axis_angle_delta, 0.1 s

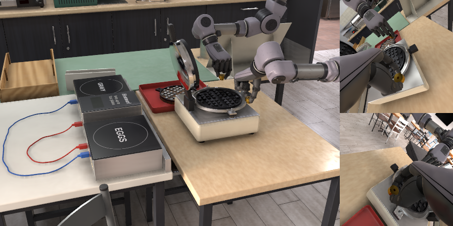R 418 -142 156, 0 0 -100, -40 92 0, 9, tips 14 30 124, 22 64 125, 5 44 65, -12 41 57, -27 38 53. L 409 96 157, 0 0 -100, -22 98 0, 9, tips 13 -29 124, 22 -62 125, 5 -44 65, -12 -41 58, -27 -39 53. Base. Camera 1026 1271 747, -23 -86 -45, -96 26 0

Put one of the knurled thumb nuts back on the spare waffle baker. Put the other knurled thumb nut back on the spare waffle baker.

right position: 2.6 0.2 0.0; rotation: 0.00 0.00 1.00 10.5; gripper: 0.0; thumb: 0.4 1.8 -0.6; index: -0.2 -1.8 -0.7; middle: 0.0 0.1 -0.2; ring: 0.0 0.0 -0.1; little: 0.0 0.0 -0.1
left position: 2.6 0.2 0.0; rotation: 0.00 0.00 1.00 19.5; gripper: 0.0; thumb: 0.5 -1.4 -0.4; index: -0.1 1.4 -0.5; middle: 0.0 0.0 -0.2; ring: 0.0 -0.1 -0.2; little: 0.0 0.0 -0.1
base: 0.0 0.0 0.0
